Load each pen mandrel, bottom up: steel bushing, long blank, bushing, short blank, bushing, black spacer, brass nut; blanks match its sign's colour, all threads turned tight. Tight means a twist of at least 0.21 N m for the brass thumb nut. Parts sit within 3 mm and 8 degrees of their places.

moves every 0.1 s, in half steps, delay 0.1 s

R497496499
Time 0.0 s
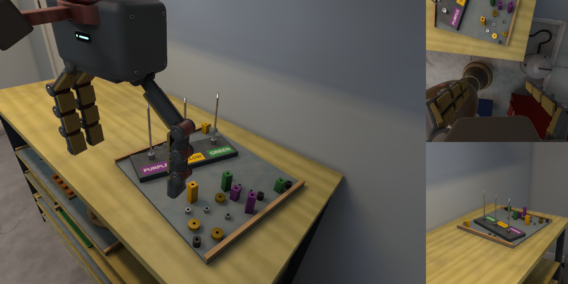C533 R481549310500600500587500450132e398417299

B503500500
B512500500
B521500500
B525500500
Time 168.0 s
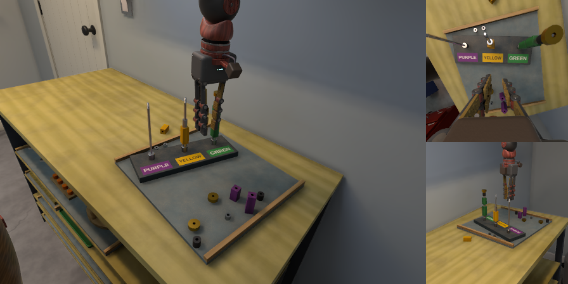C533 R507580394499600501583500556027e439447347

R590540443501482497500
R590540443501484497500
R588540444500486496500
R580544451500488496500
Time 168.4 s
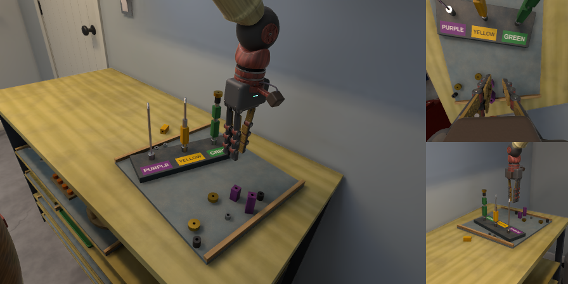C533 R526589383499600501575501566027e451457343

R566550459501490497500
R546552472
R527548483
R510538492
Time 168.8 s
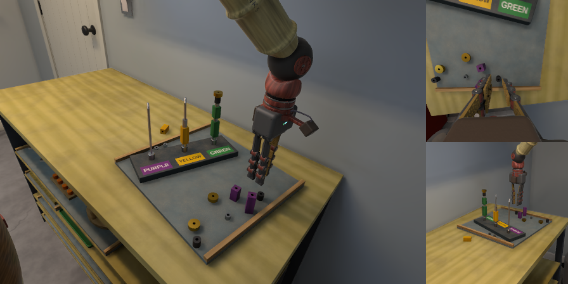C533 R540599375499600501571500571027e462469340

R501524497
R497508499
hold
R497496499
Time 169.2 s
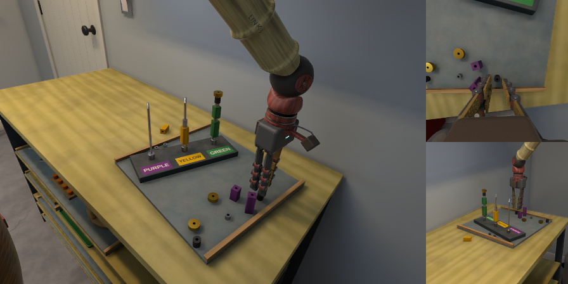C533 R542606374500600501571500571027e464473340

hold
hold
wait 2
R497496502
hold
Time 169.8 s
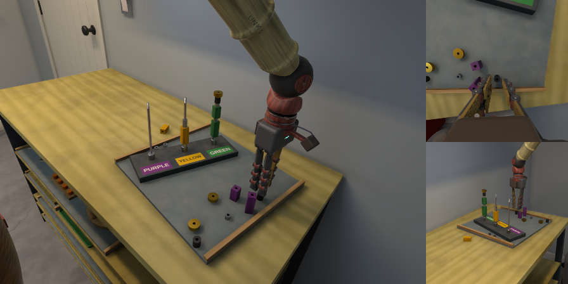C533 R542606374500600501571499571026e464473340

hold
hold
R499508498
R499522498497500499500
R496534497
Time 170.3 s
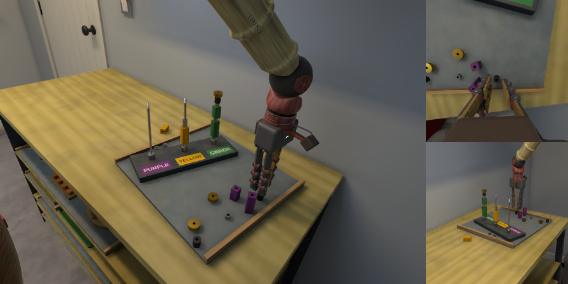C533 R542606374500600501571499571027e464474341

R497532499499500498485
R497522499
R497512499
R497502499500500500500
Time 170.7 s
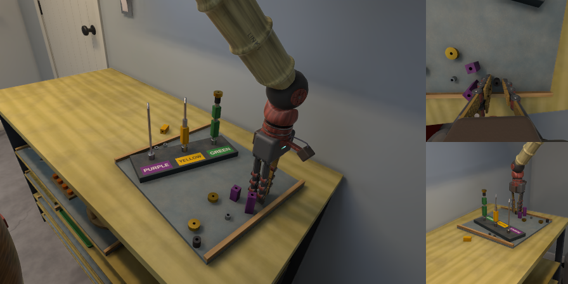C533 R542613374501600499571500571027e466479342

hold
R497496499
hold
hold
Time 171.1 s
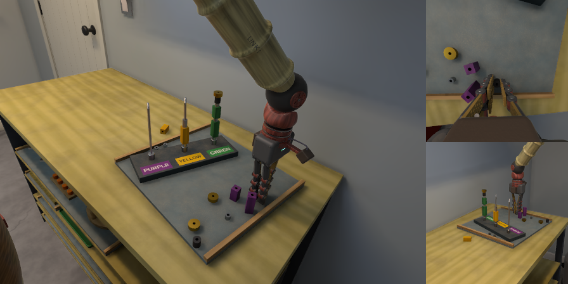C533 R542614374500600499571500571015e466479342

hold
hold
R492474502
R488450507
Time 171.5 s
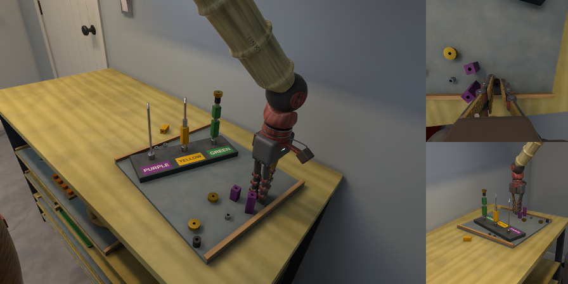C533 R542614374500600499571500571015e466479342

R472424520
R452416533500502500500
R437412547500506500500
R430416550499510503500
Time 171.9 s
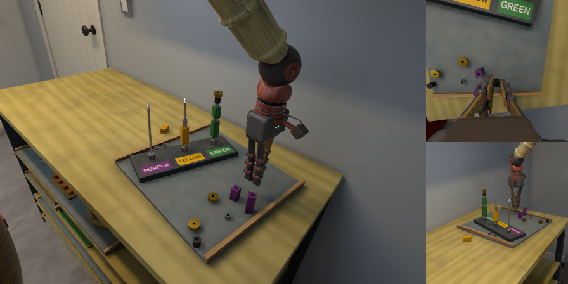C533 R536600379502600500571499570015e460469342

R427422554499512503500
R429424553501512502500
R429422553501514502500
R428420551501514502500
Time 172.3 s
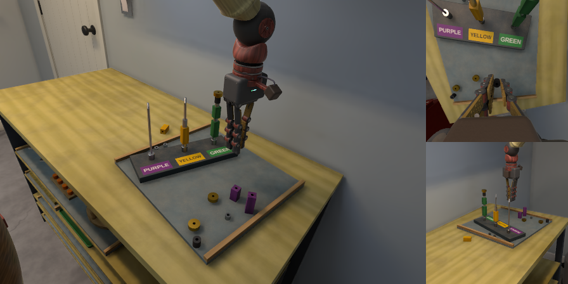C533 R522585390501600500577499564015e449456345

R427420554501514502500
R426424552501514502500
R429430553499514503500
R431438552499512503500
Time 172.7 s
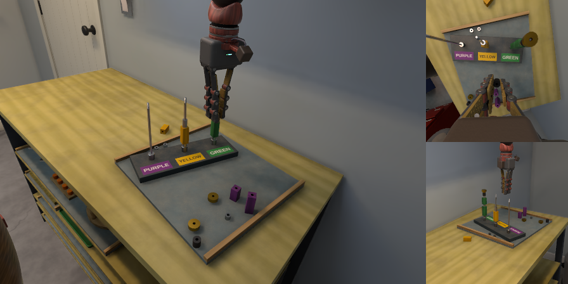C533 R507569400501600500583499556015e437445347

R429456553501510502500
R428472551501508502500
R436490545
R450498537
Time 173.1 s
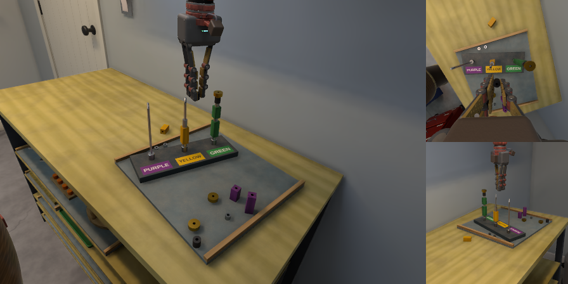C533 R493562410501600500586499550015e427439349

R465504524
R478502514
R490500503
hold
